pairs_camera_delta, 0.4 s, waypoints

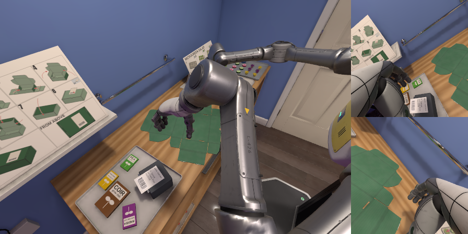R 162 -219 1066, 15 73 67, -96 -5 27, 84, tips 10 0 134, 25 101 135, 6 102 135, -11 102 131. L 4 37 517, 8 73 68, 85 31 -43, 80, tips 11 -4 134, 25 -100 135, 6 -99 135, -11 -99 131. Base. Camera 762, -5 -72 -69

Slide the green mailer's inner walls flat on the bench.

R: position x=-7 y=+18 z=+15 rotation rx=+0.0 ry=-0.7 rz=+0.1 grip=-5 thumb thumb_x=+0 thumb_y=+3 thumb_z=+0 index index_x=+0 index_y=-1 index_z=+0 middle middle_x=+0 middle_y=-2 middle_z=+0 ring ring_x=+0 ring_y=-2 ring_z=+0 | L: position x=+5 y=+29 z=+95 rotation rx=-0.5 ry=-3.4 rz=-5.1 grip=-32 thumb thumb_x=+3 thumb_y=-17 thumb_z=+0 index index_x=+0 index_y=+16 index_z=+0 middle middle_x=+0 middle_y=+18 middle_z=+0 ring ring_x=+0 ring_y=+18 ring_z=+0 | base forward=+0 left=+0 turn_left=+0.0
